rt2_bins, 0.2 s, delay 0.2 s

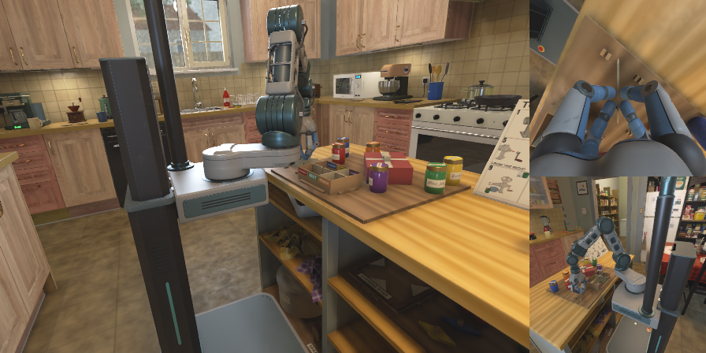R 426 179 68, -1 0 -100, 100 -9 -1, 17, tips 0 -18 156, 18 0 156, 0 17 156, -17 0 156. Base. Camera -132 -802 365, 34 88 -32, 92 -38 -6

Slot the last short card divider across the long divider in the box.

0 128 128 126 128 128 128 240 128 130 128 126 128 128 128 127 128 129 128 128 128 128 128
